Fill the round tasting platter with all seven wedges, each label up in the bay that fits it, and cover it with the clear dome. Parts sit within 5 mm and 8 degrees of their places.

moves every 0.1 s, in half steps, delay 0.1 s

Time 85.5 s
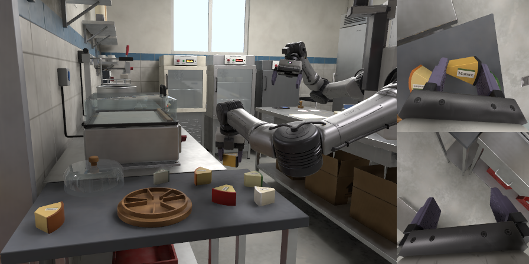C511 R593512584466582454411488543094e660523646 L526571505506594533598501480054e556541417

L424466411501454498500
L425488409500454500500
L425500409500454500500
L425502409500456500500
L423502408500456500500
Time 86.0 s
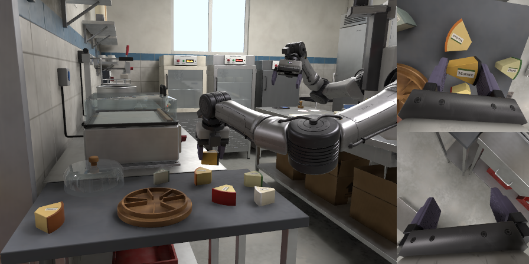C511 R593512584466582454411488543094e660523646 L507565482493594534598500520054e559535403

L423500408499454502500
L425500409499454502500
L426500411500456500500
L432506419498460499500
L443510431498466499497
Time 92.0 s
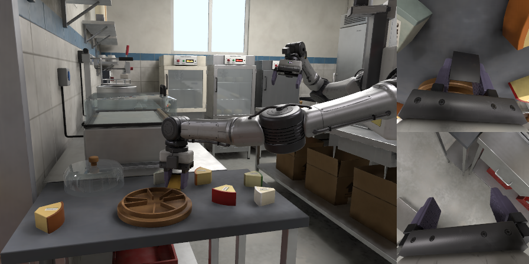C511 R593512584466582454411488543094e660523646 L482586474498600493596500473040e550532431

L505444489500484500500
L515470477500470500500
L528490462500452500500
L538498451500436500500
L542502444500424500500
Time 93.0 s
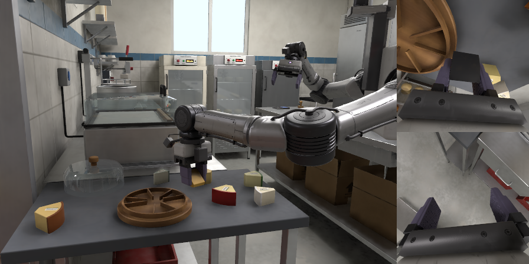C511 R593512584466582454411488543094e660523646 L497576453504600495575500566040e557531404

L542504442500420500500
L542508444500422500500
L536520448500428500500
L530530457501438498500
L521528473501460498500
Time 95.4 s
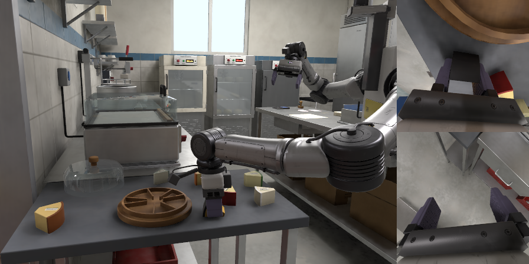C511 R593512584466582454411488543094e660523646 L510589435509600500501500600041e571537385

hold
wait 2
L498488499500500500518
L500470500501498498500
L500440500502486494500
L501418498501470490500
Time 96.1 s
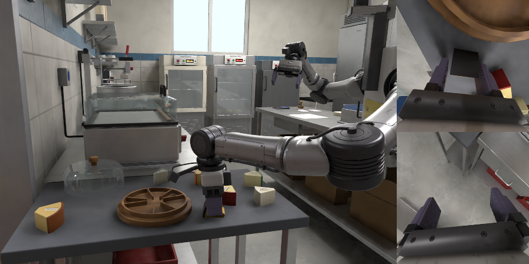C511 R593512584466582454411488543094e660523646 L510586435509600501500499600055e570536385

L502420499503450484500
L502440499504432478500
L504468501509422476500
L501490502513420477500
L502500501515418479500
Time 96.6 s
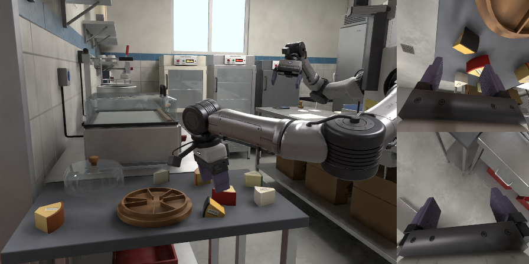C511 R593512584466582454411488543094e660523646 L511570435521597512454499589070e569531384

L499500502518418482500
L498502501522418483500
L496506501523420486500
L496518501521428492500
L496528501520440496500
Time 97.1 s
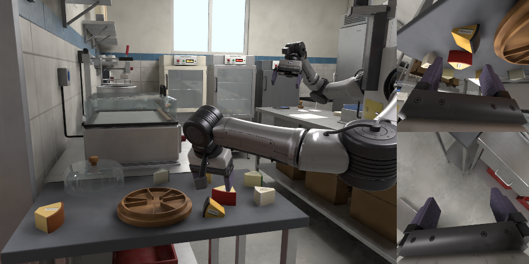C511 R593512584466582454411488543094e660523646 L510570436516589544406500534070e575534378

L496526499513460498500
L498516499506478500500
L498506501504490501500
hold
hold
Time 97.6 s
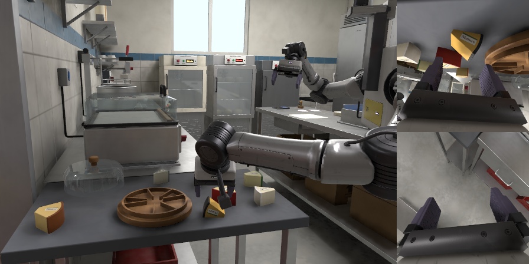C511 R593512584466582454411488543094e660523646 L509575436501583556400500502070e582536373

hold
L498520499
L498540499
L500552500
L500550500
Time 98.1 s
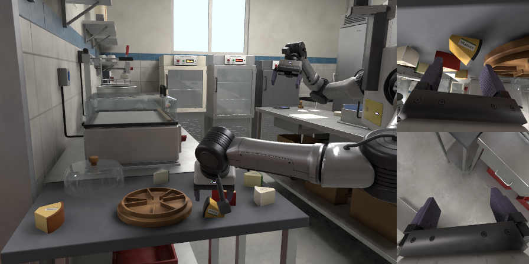C511 R593512584466582454411488543094e660523646 L509579436501583556400500502070e582537373

L500538500
L501524498
hold
L500504500
hold
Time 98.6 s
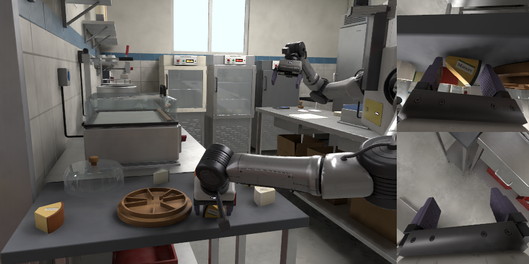C511 R593512584466582454411488543094e660523646 L509587435501583556400500502070e582540375

L499500502498500499485
hold
L500500500500500500500
hold
hold
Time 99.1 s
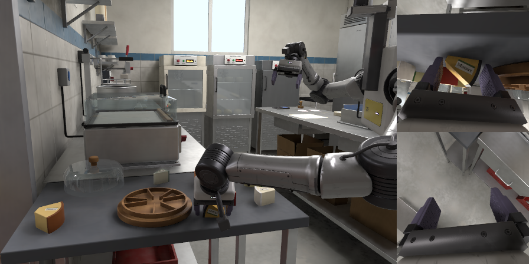C511 R593512584466582454411488543094e660523646 L509588436501583555400500502064e582540375

hold
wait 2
L500486500500500500496
L500472500
L500456500
L501450498498504499500
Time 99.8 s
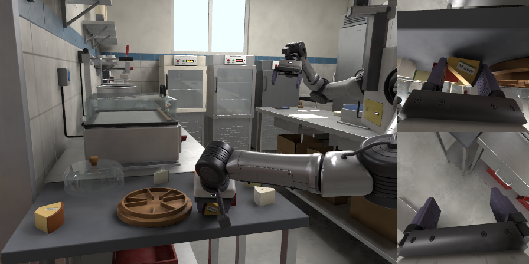C511 R593512584466582454411488543094e660523646 L509585436501583555400500502057e582539374

L502464499491512502500
L503486497483524501500
L505502497472542504500
L506504493464556510500
L504502493458564515500
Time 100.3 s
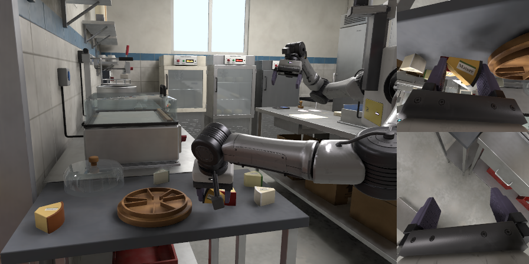C511 R593512584466582454411488543094e660523646 L510578435508589544402500519056e578536376

L503502490457568518500
L500502492459568525500
L500502492464568529500
L500500492469566535500
L498498493472568538500
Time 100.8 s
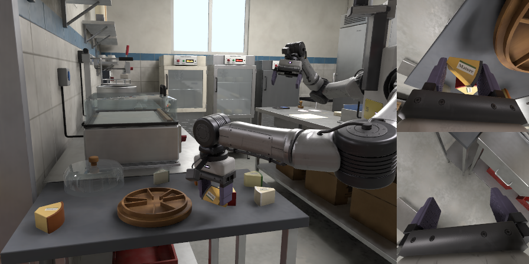C511 R593512584466582454411488543094e660523646 L511579433503600504430500572056e573533380

L495498496477568541500
L494498500483566543500
L495498503489566545500
L495496503495568544500
L496496505501568546500
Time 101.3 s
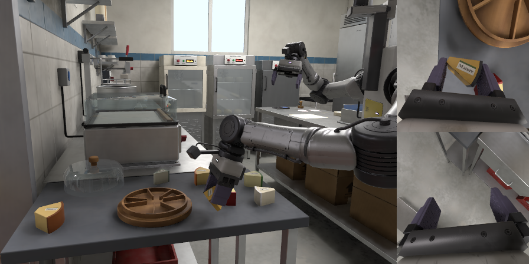C511 R593512584466582454411488543094e660523646 L509579432464593494485500599056e579531373

L498494508507568546500
L499494510514568546500
L501496511517566542500
L503500509520560537500
L504504507521552529500
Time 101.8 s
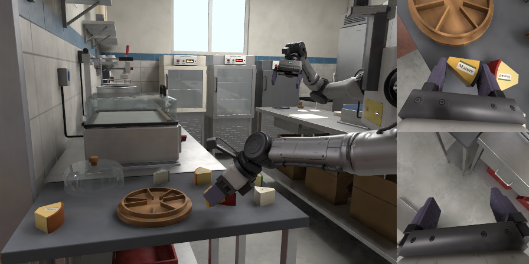C511 R593512584466582454411488543094e660523646 L509577435437571532545500589056e593526362

L501504504515534519500
L499504502509516511500
hold
L500500500502502501500
hold
